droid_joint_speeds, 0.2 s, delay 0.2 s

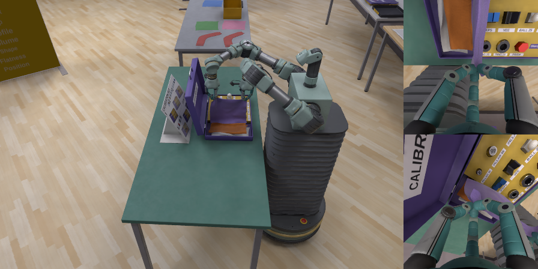R joints 112 28 -109 81 -102 104 16, 563 -178 226, -1 0 -100, -100 0 1, 0, tips 0 -1 146, 12 7 140, -1 8 146. L joints 126 -14 -107 90 -75 80 8, 352 -166 224, 0 0 -100, 50 -87 0, 9, tips 0 21 142, 4 8 146, -5 6 146. Torso joints 332. Base. Camera 477 1470 1354, 8 -75 -66, -100 -7 -4

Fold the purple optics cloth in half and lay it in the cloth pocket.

[-0.03, -0.05, 0.01, -0.01, 0.00, -0.02, 0.04, 0.79, 0.000, 0.000, 0.000, 0.000, 0.000, 0.000, 0.000, 0.000, 0.000, -0.01, 0.07, -0.02, 0.11, -0.02, -0.05, 0.05, 0.73, 0.000, 0.000, 0.000, 0.000, 0.000, 0.000, 0.000, 0.000, 0.000, 0.000, 0.000, 0.000, 0.00]
